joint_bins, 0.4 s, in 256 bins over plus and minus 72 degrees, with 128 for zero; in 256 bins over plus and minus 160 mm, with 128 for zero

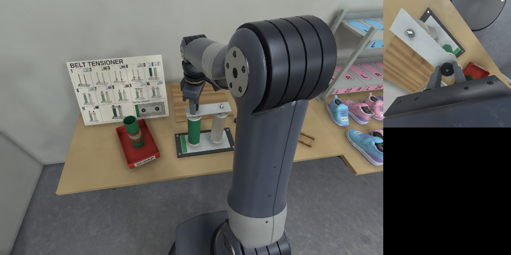R joints -8 27 82 0 71 125, 501 63 240, 0 0 -100, -90 44 0, 30. Torso joints 469. Base. Head -8 51. Camera 17 143 729, 62 -9 -78, -14 -99 0

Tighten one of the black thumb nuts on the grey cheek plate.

128 128 128 128 128 188 45 128 128 128 128 128 128
